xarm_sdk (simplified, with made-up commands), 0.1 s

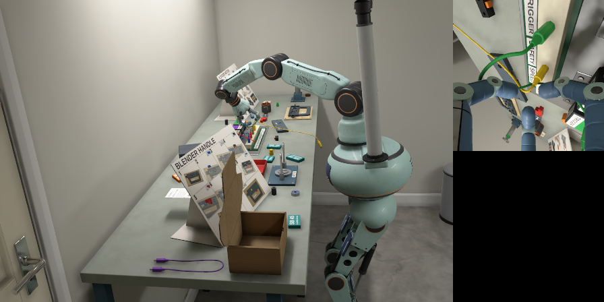R 465 -430 943, -48 -42 -77, 83 -49 -25, 29, tips 0 -23 133, 19 11 133, -20 11 133. Base. Camera 72 1833 1629, 22 -91 -34, -97 -21 -9
arm.set_servo_cartesian([465.4, -430.4, 943.4, -161.8, 35.7, 70.5])
arm.set_gripper_position(174)
arm.move_thumb(0.0, -22.8, 132.8)
arm.move_index(19.3, 10.9, 132.7)
arm.move_middle(-19.7, 11.5, 132.6)
base.move(0.0, 0.0, 0.0)

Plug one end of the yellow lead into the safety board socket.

arm.set_servo_cartesian([460.7, -429.8, 975.0, -162.6, 34.6, 70.5])
arm.set_gripper_position(180)
arm.move_thumb(0.0, -23.2, 132.8)
arm.move_index(19.8, 11.1, 132.7)
arm.move_middle(-20.1, 11.9, 132.5)
base.move(0.1, 0.0, 0.0)
